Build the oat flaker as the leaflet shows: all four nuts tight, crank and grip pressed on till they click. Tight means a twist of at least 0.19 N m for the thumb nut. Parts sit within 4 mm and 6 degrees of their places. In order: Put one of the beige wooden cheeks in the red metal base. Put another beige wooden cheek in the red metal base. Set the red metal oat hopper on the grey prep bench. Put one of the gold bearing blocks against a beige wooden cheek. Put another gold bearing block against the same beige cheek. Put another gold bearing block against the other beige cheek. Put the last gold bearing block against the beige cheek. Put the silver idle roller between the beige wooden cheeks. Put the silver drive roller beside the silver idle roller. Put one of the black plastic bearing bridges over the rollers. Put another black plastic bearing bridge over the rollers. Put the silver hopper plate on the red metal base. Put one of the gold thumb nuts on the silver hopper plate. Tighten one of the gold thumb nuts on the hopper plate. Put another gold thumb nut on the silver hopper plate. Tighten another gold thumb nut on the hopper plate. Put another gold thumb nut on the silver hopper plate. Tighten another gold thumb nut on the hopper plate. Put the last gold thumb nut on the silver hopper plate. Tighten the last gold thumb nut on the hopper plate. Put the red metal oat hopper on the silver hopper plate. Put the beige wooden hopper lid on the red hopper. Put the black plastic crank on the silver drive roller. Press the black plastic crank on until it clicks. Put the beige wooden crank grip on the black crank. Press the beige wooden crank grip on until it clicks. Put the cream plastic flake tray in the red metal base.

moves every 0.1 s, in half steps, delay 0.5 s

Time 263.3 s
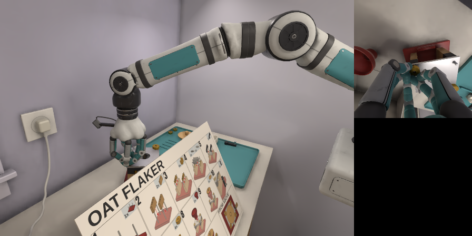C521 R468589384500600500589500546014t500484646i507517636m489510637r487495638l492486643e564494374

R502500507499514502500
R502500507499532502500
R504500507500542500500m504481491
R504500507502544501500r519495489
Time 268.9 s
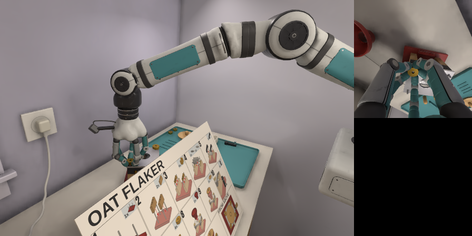C521 R468589385500600500561500579019t500482646i515491646m514511646r494516646l483499645e565494374

Ri501500500m500501500r499500500l500499500
Rt500499499r499500499l500499499
Ri501501499m500501499l500499499
Rt500497499i503500499m501503499r498502499l498498499
Ri503499499m502503499l498498499
Rt500498500m501502500r498502500l498498499
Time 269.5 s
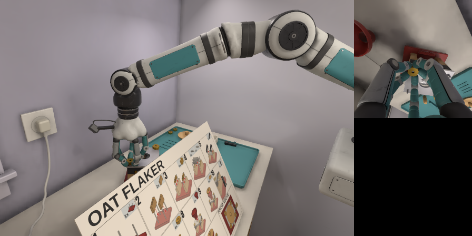C521 R468589385500600500561501579024t500480646i517490647m515513646r492519646l480499646e565494374

R504498499i503500501m500502501r498501501l499498501
Rt500499501i503502501m499503501r497500501l499497501
Rm498503501r497499501l499497502
Rt500499501i502502500r497499501l500497501
Rm499502501
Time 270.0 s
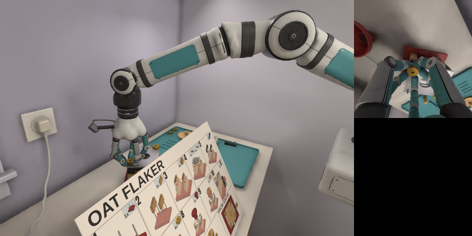C521 R467588385500600500561501579029t500477645i519489646m517515645r491520645l478497645e565494374

Ri501501500m499501500
R504490501500498500500r499500500
R505468504500496500500
R507452519502492501500
R518456553503482503500m500501500
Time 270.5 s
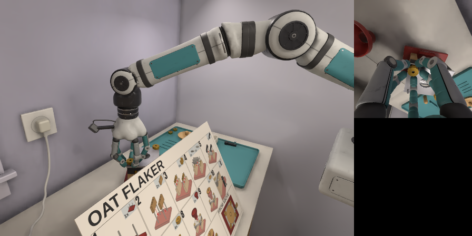C521 R468589385500600500561501579032t500476647i523492647m515519647r487520647l477493647e565494374

R527472587505470504500
R532490605509460505500
R533502608511454505500t500498500i502500500m502502500r499502500l498499500
R534508606511450505500t500494500i505499500m504504500r497504500l494498500
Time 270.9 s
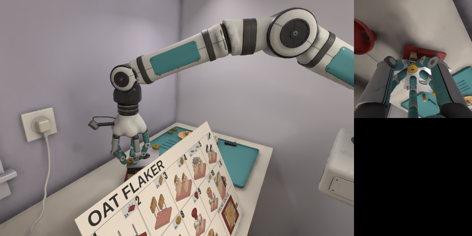C521 R468583386500600500559500581032t500476647i523492647m514519646r486520647l477493647e566491375

R534510606513446504500t500491500i509498500m505507500r495507500l491497500
R533512608516442503500t500489500i511497500m506509500r493509500l489496500
R531514607516440501500t500489500i511496500m507509500r493509500l489496500
R532516605518440501500m505507500
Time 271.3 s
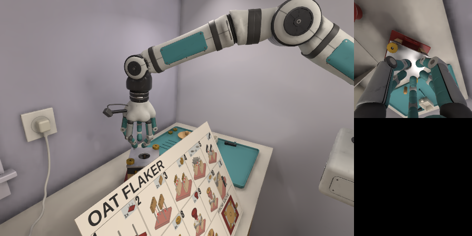C521 R475581410495600506530496595034t500475647i524492647m515520646r485520647l477493647e571485382

R532516605519438499500
R532514605520438497500
R532518605521440498500
R532520605522440496500
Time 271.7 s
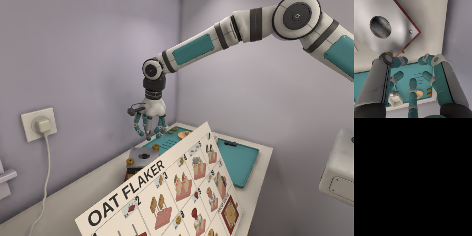C521 R480584430490599512493487599055t500464647i534489647m520528646r479528647l466489647e575482390

R532520605523442494500
R530522605523446494500
R528522604523448494500
R528526604521452494500
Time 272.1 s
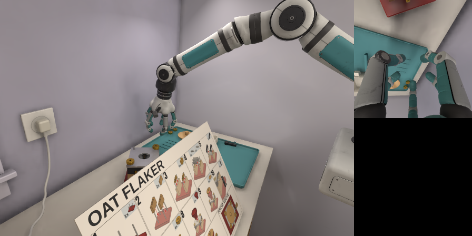C521 R487588456483596521446473580064t500460647i538488647m523532647r477532647l462488647e579483399

R526530603519458493500
R520538595516466494500
R512544581514472496500
R503544553509482498500
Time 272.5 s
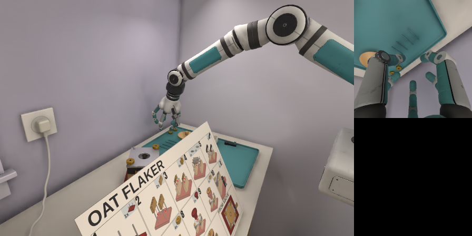C521 R492594479477593528418466547064t500460647i538488647m524532647r477532647l462488647e581487408

R497534526504492499500
R496516507
R500502500502500501500
hold
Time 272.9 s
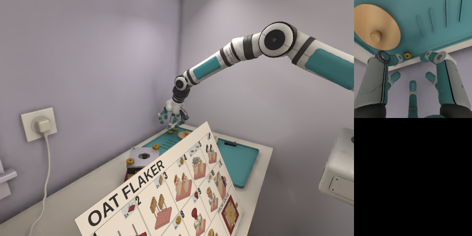C521 R496601497474591532409466524064t500460647i538488647m524532647r477532647l462488647e581498418

hold
R499510502
R496522505499502502500t500502500i498501500m499499500r501498500l502501500
R496526507t500506500i495502500m497496500r503495500l505502500
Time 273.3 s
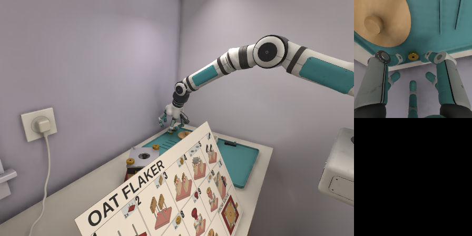C521 R495606500474591533408466520064t500460647i538488647m524532647r477532647l462488647e581503420

R496518507t500509500i492503500m495493500r505493500l508503500
R499510504t500510500i490503500m494491500r507491500l510503500
Rt500508500i490503500m493490500r505494500l511503500
Rt500499500i500499500m497496500r504495500l505501500
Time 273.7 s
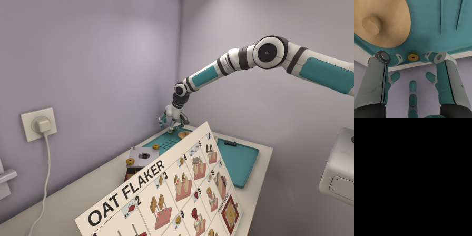C521 R494609501474591533408466521064t500460647i538488647m523532647r477532647l462488647e580505420

R502496499m497496500r503496500l505502500
R505496497t500505498i493500497m498498498r503496498l503501498
R506498495t500509497i490502497m497496497r503495497l505502497
R506498495t500508498
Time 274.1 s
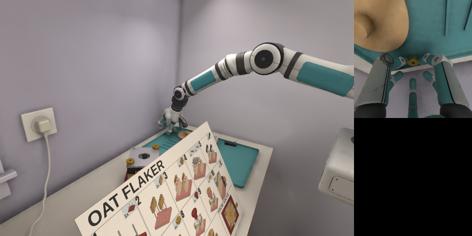C521 R493612502473591533409465521042t500470647i530492648m517523647r483523647l473491647e579509421

Ri492499498m499498499
R505496497
Ri494495499
hold
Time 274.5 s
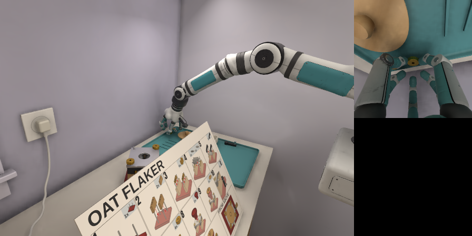C521 R494612501473591533409465521034t500472646i528494646m514519645r487518645l478493645e579508421

R502498501
R502494501
R502476499501498498500
R503454490501492496500
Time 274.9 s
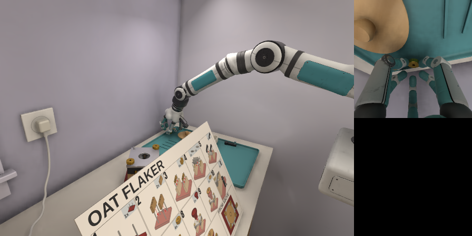C521 R494611501473591533409465521032t500472646i527496646m513518644r487517644l479493644e580507421

R500438465500480492500i493495498
R498438435498468485500
R496446413497456480500
R496456405495448480500
